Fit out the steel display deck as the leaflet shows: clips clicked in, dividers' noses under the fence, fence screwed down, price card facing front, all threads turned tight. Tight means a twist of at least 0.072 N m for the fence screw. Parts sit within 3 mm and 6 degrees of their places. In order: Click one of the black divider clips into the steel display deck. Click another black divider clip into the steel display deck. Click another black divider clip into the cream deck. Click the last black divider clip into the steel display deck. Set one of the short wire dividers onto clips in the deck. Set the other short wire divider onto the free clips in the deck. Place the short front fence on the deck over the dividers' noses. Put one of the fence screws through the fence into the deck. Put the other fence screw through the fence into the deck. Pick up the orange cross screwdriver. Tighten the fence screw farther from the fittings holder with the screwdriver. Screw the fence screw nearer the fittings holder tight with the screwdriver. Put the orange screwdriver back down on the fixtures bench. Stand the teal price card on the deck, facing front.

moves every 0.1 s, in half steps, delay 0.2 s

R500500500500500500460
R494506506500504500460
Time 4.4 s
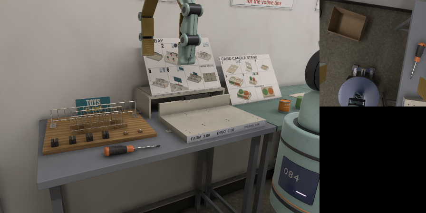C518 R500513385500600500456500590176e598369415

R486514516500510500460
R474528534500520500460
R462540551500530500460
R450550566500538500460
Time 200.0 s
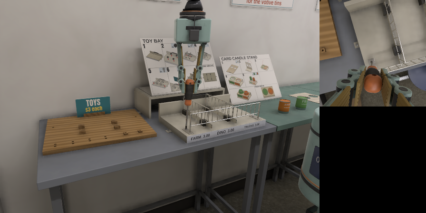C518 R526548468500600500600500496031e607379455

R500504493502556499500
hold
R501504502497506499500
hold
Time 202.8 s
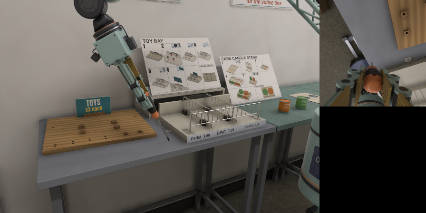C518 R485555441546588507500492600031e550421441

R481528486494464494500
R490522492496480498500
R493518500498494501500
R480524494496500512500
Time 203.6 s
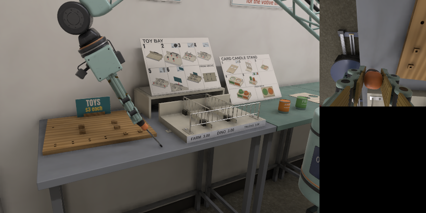C518 R473568436539591514466500594031e542432434

R464554485491500530500
R468554492490500528500
R477552494490500528500
R481550496490502525500
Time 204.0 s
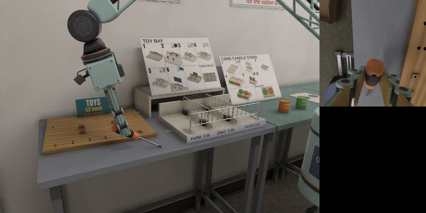C518 R466578433524597508466500594031e544430435

R487550494492500524500
R488550496493500522500
R495544496494500520500
R499528498495500515500
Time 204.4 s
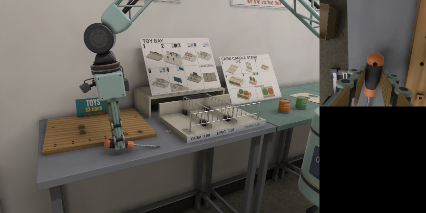C518 R462589432508600503466500594031e545428436

hold
hold
hold
hold
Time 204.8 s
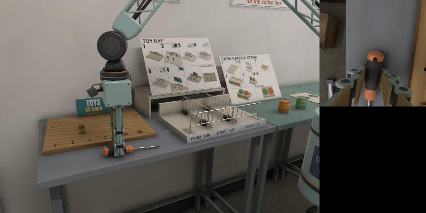C518 R462593432499600500466500594031e547426437

hold
R498500501500500500524
hold
hold
hold
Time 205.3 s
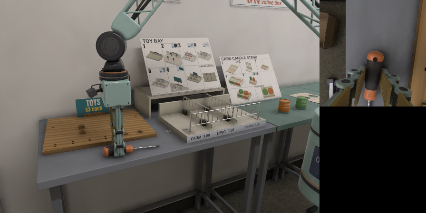C518 R462593432500600500466500594032e546427437

hold
hold
hold
hold
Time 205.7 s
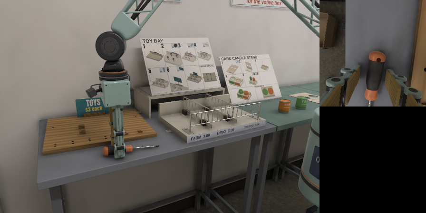C518 R462593432500600500466500594055e546427437

R499490498
R500476500
R499456503
R495442510
R484440530
R473450551
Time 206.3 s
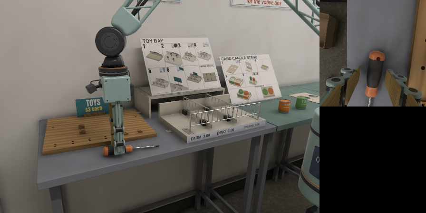C518 R462589432500600500466500594055e548424438

R462464574
R456470586499498498467
R452476595
R452480595
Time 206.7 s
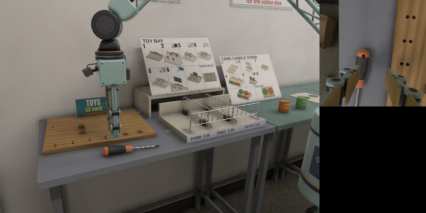C518 R455577444500600500466500594055e549422446

R452480595
R452480595
R452484595502498503500
R451484596
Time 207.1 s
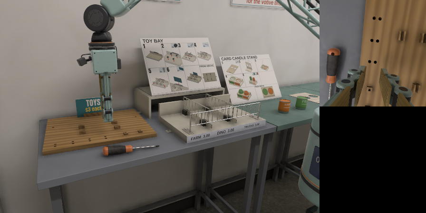C518 R447573461501600499465501594024e546427455

R451484596
R449484595503498501500
R451484594
R449484595
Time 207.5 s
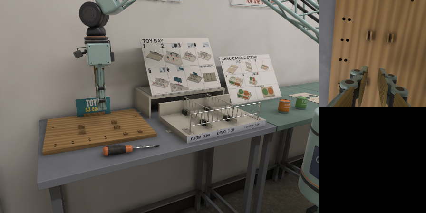C518 R435568483501600499464501593022e540437469

R451488594
R453488593502498503500
R457494585
R461500576
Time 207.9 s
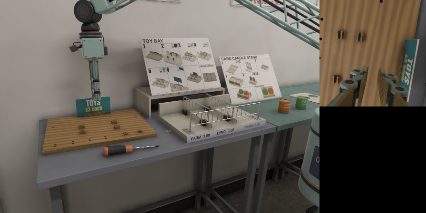C518 R425565503501600499463501593022e534450479

R469506556
R480506535
R490500514
hold
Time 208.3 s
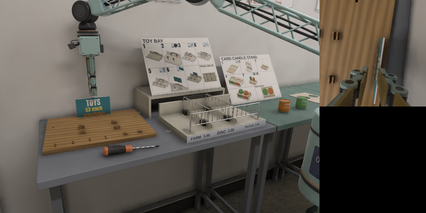C518 R419564516501600499463501593022e531461486

R500500500
hold
R500506500
R499532498
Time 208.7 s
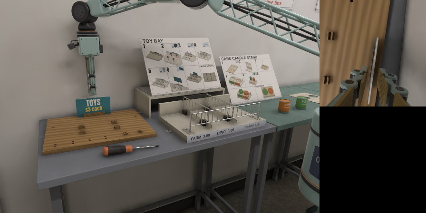C518 R418564518500600500463500593022e530463487

R499558498
R499558498500498500500
R500534500
R500512500
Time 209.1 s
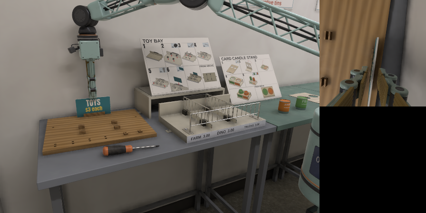C518 R418573518500600500463500593022e529466487

hold
hold
R500498500500500500478
R500500500
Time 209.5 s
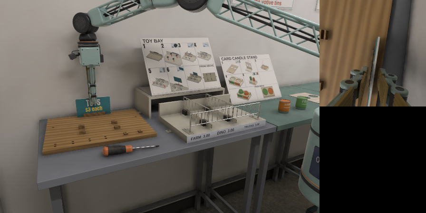C518 R417575518500600500462500592022e529466487

hold
hold
hold
hold
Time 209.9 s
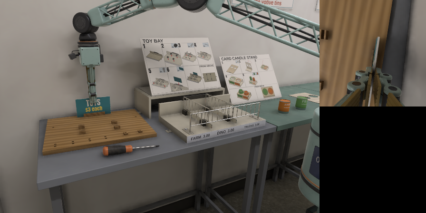C518 R418575518500600500462500592003e529466487

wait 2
R500488500
R502476499
R504452499
R511438498
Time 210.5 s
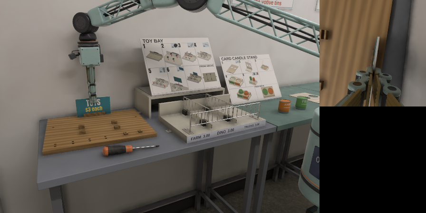C518 R418574518500600500462500592002e529465487

R532428494
R553430490
R571430485
R582432483
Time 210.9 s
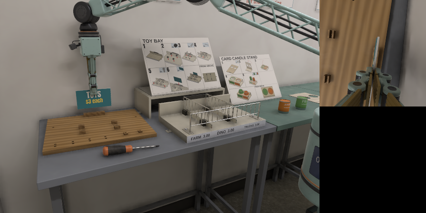C518 R420563517500600500462500592002e533457486

R588434481501498497500
R588436481499498496500
R589436483
R589442487
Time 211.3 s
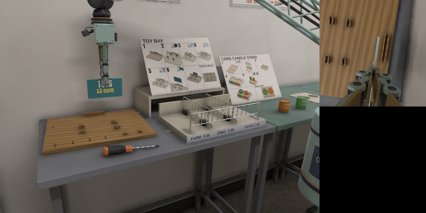C518 R439548513498600501461498592002e551426481

R593454499498498494500
R596470512
R601486523498498497500
R603496531498498497500
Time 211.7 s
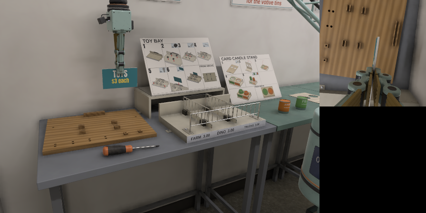C518 R455538511498600501461498592002e563413479

R606500534
R604500535
R603498533
R603498533501498494500
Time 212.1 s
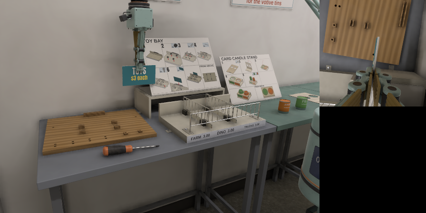C518 R479536518498600500459499591002e582398481

R604500535
R604502532
R601506530499498496500
R595512524
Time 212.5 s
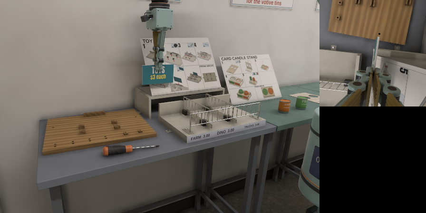C518 R501536524498600500458499591002e596389483

R589522519
R585530514
R581534512501498497500
R580534510
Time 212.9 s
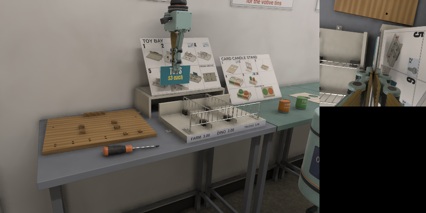C518 R518539528499600499458500591002e604385484

R578532509501498497500
R573530510
R557522506
R535514503
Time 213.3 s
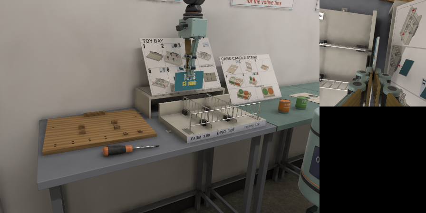C518 R535546530499600499457500590002e611382485

R517506501
hold
hold
hold
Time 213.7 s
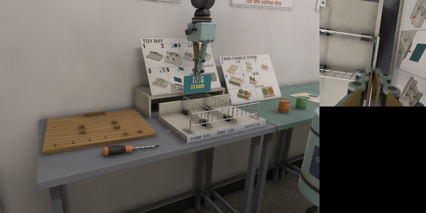C518 R544549531499600500457500590002e614381486

R500506500
R500514500
R500520500
R500518500
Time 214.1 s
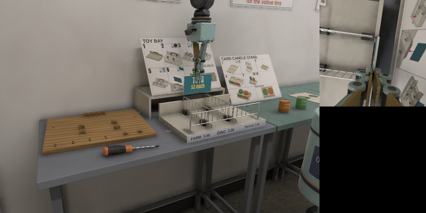C518 R544550531500600500457500590002e613381486

R500518500
R500518500
R500520500
R500518500
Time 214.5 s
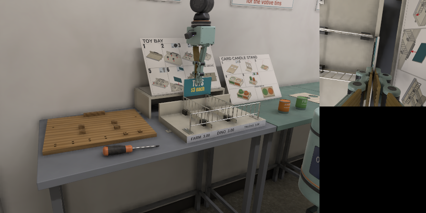C518 R544554531500600500457500590002e611383488

hold
R500504500
hold
hold
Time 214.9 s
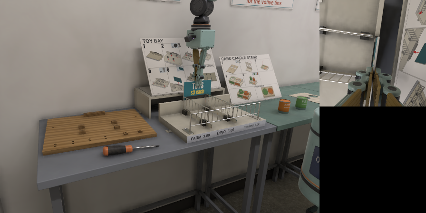C518 R544557532500600500457500590002e609384488

R500504500500500500516
hold
hold
hold
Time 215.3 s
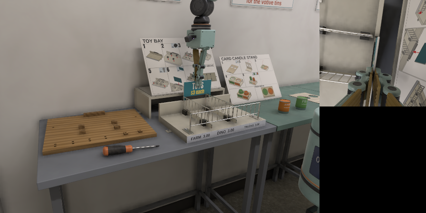C518 R544557531500600500457500590010e609384489

hold
hold
R500490500
R500478500
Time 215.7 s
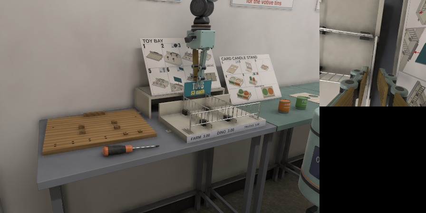C518 R544557531500600500457500590022e609384489

R501458497
R501444494500500500540
R508430483500500500540
R515428471500500500540
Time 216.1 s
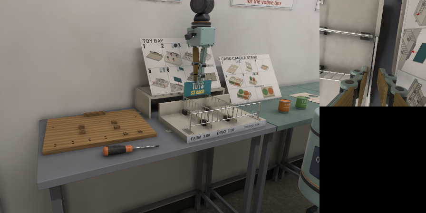C518 R544551531500600500457500590022e614381485

R520428458500500500540
R526430448499500498540
R528438444499500498529
R526448445
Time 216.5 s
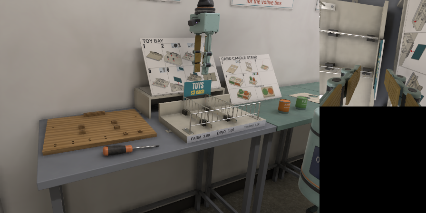C518 R547538526499600501457499590061e623376478

R522466457
R513480472
R507492488
hold
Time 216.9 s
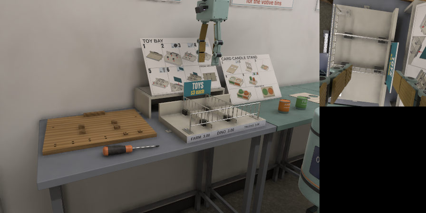C518 R552526514499600502457498590089e636370467

R500502500
hold
hold
hold
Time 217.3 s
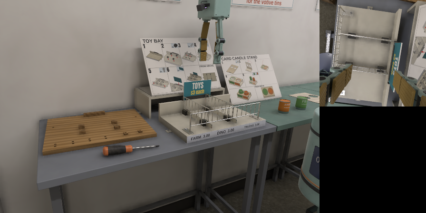C518 R553526513500600500457499590089e636370467

hold
hold
hold
hold
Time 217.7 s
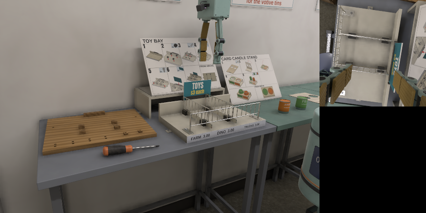C518 R553526513500600500457500590089e636371467

hold
hold
hold
hold
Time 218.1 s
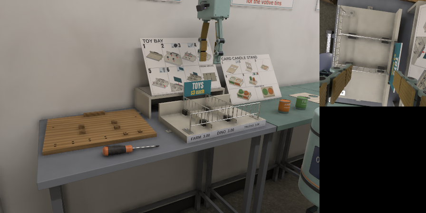C518 R553526514500600500457500590089e635371467

hold
hold
hold
hold
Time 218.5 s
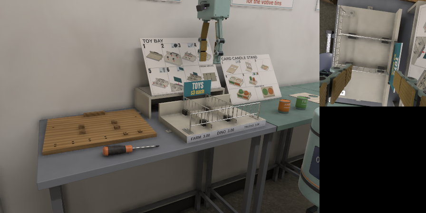C518 R553526514500600500457500590089e635371467

hold
hold
hold
hold
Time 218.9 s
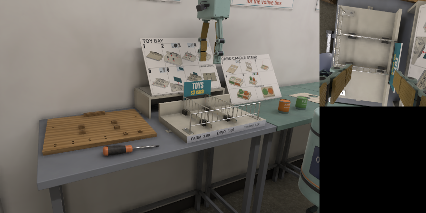C518 R553526514500600500457500590089e635371467

done
